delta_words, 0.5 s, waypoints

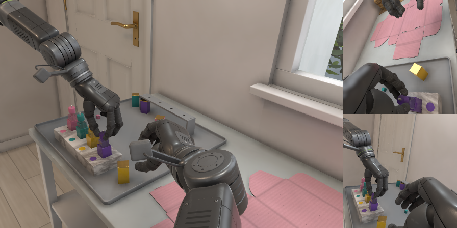R -39 313 460, -54 70 47, 10 -50 86, 36, tips 15 21 124, 21 72 125, 4 72 125, -12 73 122, -28 75 109. L -155 370 624, -1 100 1, -97 -1 26, 12, tips 16 -33 124, 24 -59 125, 6 -61 125, -10 -42 57, -22 -41 51. Base. Camera 472, 2 44 90, 100 -5 0

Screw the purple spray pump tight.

R right 0 open 1t500500500i500500500m500500500r500500500l500500500 L right 1 down 2 away 1 tipnear 1 cw 44 close 12t500487496i499506498m500506498r500498499l500499500 B500500500
